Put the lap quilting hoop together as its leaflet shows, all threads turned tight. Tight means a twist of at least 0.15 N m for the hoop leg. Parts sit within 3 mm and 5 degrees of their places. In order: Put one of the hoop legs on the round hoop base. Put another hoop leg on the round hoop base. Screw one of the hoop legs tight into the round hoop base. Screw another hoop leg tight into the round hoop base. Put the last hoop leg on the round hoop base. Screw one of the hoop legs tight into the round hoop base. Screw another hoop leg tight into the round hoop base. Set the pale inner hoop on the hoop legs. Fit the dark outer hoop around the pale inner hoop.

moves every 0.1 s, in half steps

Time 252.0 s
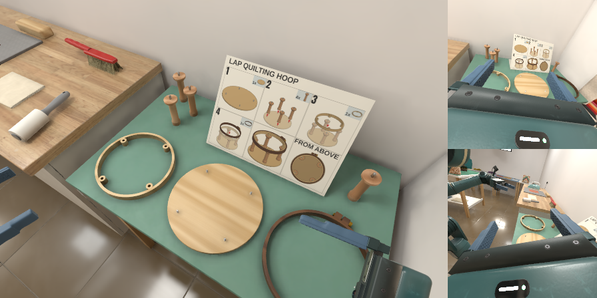C553 R517580267411507545539459582110e532616189 L412590298570507571572496431110e389612191

hold
B501501500
B503504501
B506509503
B509513504
B511517505
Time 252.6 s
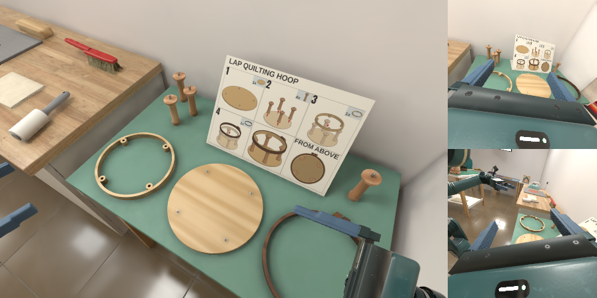C553 R515580271411507545538459583110e530616193 L410590302569507572572496431110e388612194

B514521506
B517525507
B519528508
B520531509
B522533510
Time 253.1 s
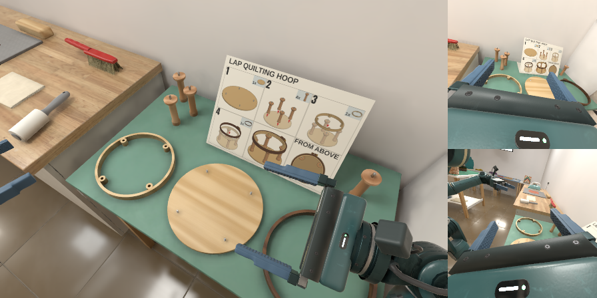C553 R507580289410507542536459584110e525616212 L401590316567507574574496433110e382612209

B523535511
B524536511
B525537511
B525538511
B525538511
